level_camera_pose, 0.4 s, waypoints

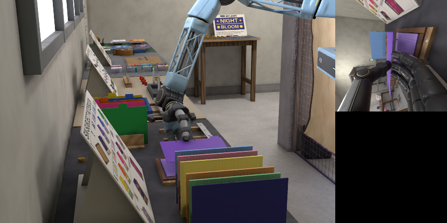R 46 446 1332, 17 26 -95, -4 97 25, 0, tips 0 -10 175, 30 8 178, 0 8 177, -30 9 178. Camera 526, -1 26 97, 100 2 0
R512612583517526405496597525000t500500500i500500500m500500500r500500500

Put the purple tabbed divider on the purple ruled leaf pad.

R512612583516526405497597525000t500519490i500489495m500490496r500488495
